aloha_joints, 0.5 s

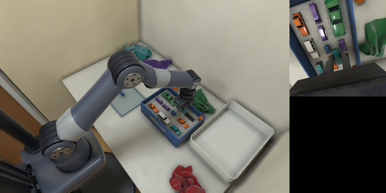R joints 13 57 60 0 63 -105, 621 -129 919, 0 0 -100, 100 3 0, 24. Torso joints 547. Base. Camera 150 -399 1690, 38 47 -80, 78 -63 -1
[0.228, 1.002, 1.043, 0.004, 1.100, -1.832, 0.22, 0.547, 0.000, 0.000, 0.000]

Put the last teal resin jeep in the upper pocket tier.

[0.300, 1.141, 0.864, -0.001, 1.131, -1.875, 0.00, 0.547, 0.000, 0.000, 0.000]
